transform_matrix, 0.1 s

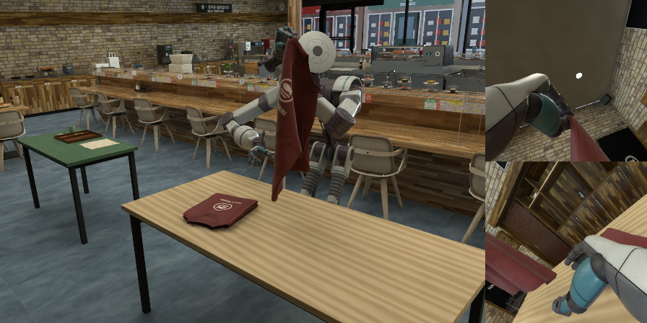R 544 -70 230, 32 93 -17, 94 -33 -1, 80, tips 22 8 153, 30 108 154, 6 108 154. L 692 189 876, 50 86 1, -1 1 -100, 0, tips 20 -47 153, 30 -64 155, 8 -55 151. Base. Camera 2315 1165 909, -75 -59 -30, -61 79 -4
right matrix: 0.063 0.944 0.323 0.544 0.159 -0.329 0.931 -0.070 0.985 -0.007 -0.171 0.230; gripper: 0.080; thumb: 0.022 0.008 0.153; index: 0.030 0.108 0.154; middle: 0.006 0.108 0.154
left matrix: 0.863 -0.005 0.505 0.692 -0.505 0.009 0.863 0.189 -0.009 -1.000 0.005 0.876; gripper: 0.000; thumb: 0.020 -0.047 0.153; index: 0.030 -0.064 0.155; middle: 0.008 -0.055 0.151
base: 0.000 0.000 0.000

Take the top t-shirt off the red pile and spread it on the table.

right matrix: 0.065 0.940 0.336 0.543 0.158 -0.342 0.926 -0.067 0.985 -0.007 -0.170 0.230; gripper: 0.081; index: 0.031 0.109 0.155
left matrix: 0.879 -0.005 0.477 0.691 -0.477 0.009 0.879 0.191 -0.009 -1.000 0.006 0.877; gripper: 0.001; thumb: 0.026 -0.083 0.137; index: 0.028 -0.036 0.142; middle: 0.007 -0.051 0.148
